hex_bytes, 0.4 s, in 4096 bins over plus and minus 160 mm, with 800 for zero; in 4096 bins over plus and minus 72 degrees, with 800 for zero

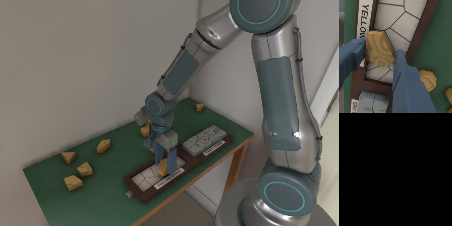R -3 598 588, 1 100 0, -67 1 74, 51. Base. Camera 643, 3 55 83, 100 -5 0

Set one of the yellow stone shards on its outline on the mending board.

8007F8867800800800850800800800
